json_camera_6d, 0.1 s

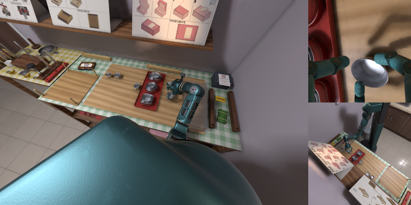R 118 -73 745, -25 19 95, 55 83 -1, 51, tips 0 -28 149, 31 18 152, -32 18 152. Base. Head 49 59. Camera 651, 0 -52 -85
{"arm": {"position": [0.118, -0.073, 0.745], "rotation": [0.794, -0.520, 0.314, 0.551, 0.834, -0.015], "gripper": 0.051, "thumb": [0.000, -0.028, 0.149], "index": [0.031, 0.018, 0.152], "middle": [-0.032, 0.018, 0.152]}, "base": [0.000, 0.000, 0.000], "head": [0.852, 1.025]}

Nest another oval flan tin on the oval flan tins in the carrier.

{"arm": {"position": [0.118, -0.073, 0.744], "rotation": [0.793, -0.521, 0.314, 0.553, 0.833, -0.014], "gripper": 0.036, "thumb": [0.000, -0.027, 0.149], "index": [0.019, 0.011, 0.148], "middle": [-0.020, 0.011, 0.148]}, "base": [0.000, 0.000, 0.000], "head": [0.850, 1.025]}
